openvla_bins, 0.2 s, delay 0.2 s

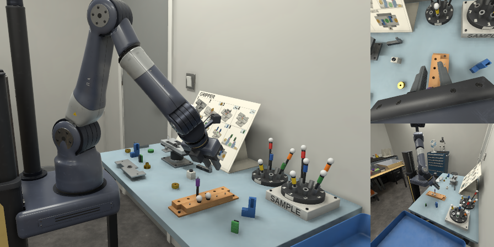R 86 129 976, 39 63 67, 79 14 -60, 27. Base. Camera 480, 2 -97 -24

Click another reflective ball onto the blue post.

119 152 122 126 126 132 62 128 128 128
